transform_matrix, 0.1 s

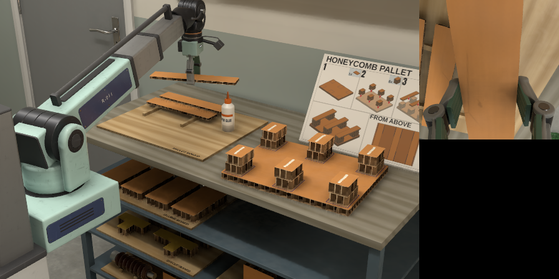R 729 117 196, 0 0 -100, -93 -37 -1, 54. Camera -731 -1151 843, 70 58 -41, 63 -78 -2
matrix: 0.371 -0.929 0.005 0.729 -0.929 -0.371 0.002 0.117 0.000 -0.005 -1.000 0.196; gripper: 0.054

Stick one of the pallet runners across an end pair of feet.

matrix: 0.497 -0.868 0.005 0.725 -0.868 -0.497 0.003 0.046 0.000 -0.005 -1.000 0.208; gripper: 0.051
